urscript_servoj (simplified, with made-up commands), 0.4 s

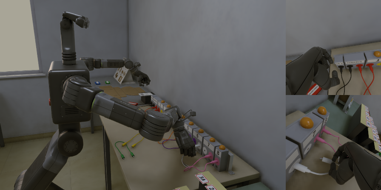R joints 71 36 -88 88 45 -99 148, 525 -266 35, 21 7 -98, 1 -100 -7, 0, tips 17 37 106, 19 53 109, 7 45 64, -10 43 57, -22 41 52. L joints 86 74 -86 82 85 -48 35, 552 482 193, 11 -30 -95, -94 -34 0, 12, tips 17 -28 107, 18 -66 107, 6 -44 74, -10 -40 66, -21 -39 60. Torso joints 313. Base. Camera -9 -1104 652, 31 90 -30, 95 -32 1
right: servoj([1.2306, 0.6362, -1.5431, 1.5376, 0.7909, -1.7350, 2.5751])
right: rq_move(255)
right: set_thumb([0.017, 0.037, 0.106])
right: set_index([0.019, 0.053, 0.109])
right: set_middle([0.007, 0.045, 0.064])
right: set_ring([-0.010, 0.043, 0.057])
right: set_little([-0.022, 0.041, 0.052])
left: servoj([1.5028, 1.2994, -1.5069, 1.4244, 1.4812, -0.8315, 0.6115])
left: rq_move(223)
left: set_thumb([0.017, -0.028, 0.107])
left: set_index([0.018, -0.066, 0.107])
left: set_middle([0.006, -0.044, 0.074])
left: set_ring([-0.010, -0.040, 0.066])
left: set_little([-0.021, -0.039, 0.060])
set_torso([0.313])
set_base([0.000, 0.000, 0.0000])

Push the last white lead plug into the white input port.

right: servoj([1.2238, 0.6118, -1.5352, 1.4960, 0.7645, -1.7316, 2.6259])
right: set_thumb([0.017, 0.041, 0.104])
right: set_index([0.020, 0.049, 0.106])
right: set_ring([-0.010, 0.042, 0.057])
right: set_little([-0.021, 0.041, 0.052])
left: servoj([1.5025, 1.2988, -1.5069, 1.4230, 1.4824, -0.8314, 0.6104])
left: set_thumb([0.018, -0.028, 0.107])
